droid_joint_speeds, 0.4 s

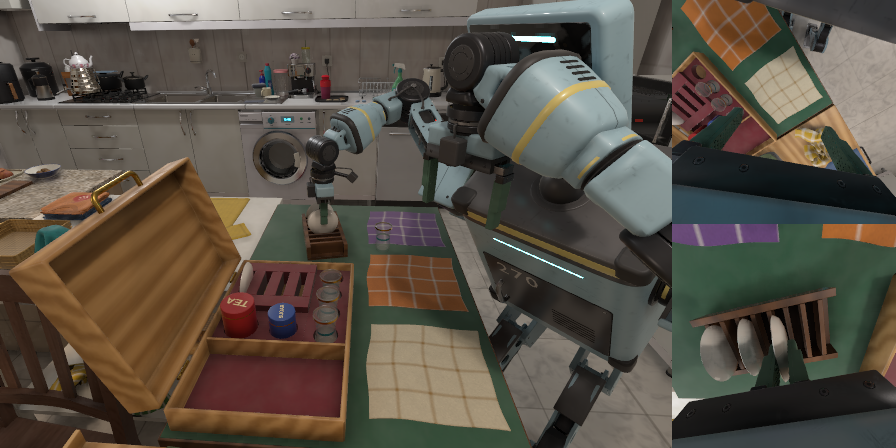R joints 69 130 -50 120 115 -68 25, 277 -563 888, 1 -1 -100, 45 89 -1, 12. L joints 154 -2 -65 81 -61 115 -84, 361 -57 1137, 0 0 -100, 0 100 0, 110. Torso joints 288. Base. Camera 827 260 1386, -52 -72 -46, -81 59 -1

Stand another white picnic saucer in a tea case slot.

[0.07, 0.06, 0.36, -0.15, 0.22, -0.42, -0.43, 0.91, 0.00, 0.00, 0.00, -0.01, 0.00, 0.00, 0.00, 0.00, 0.000, 0.000, 0.000, 0.000]
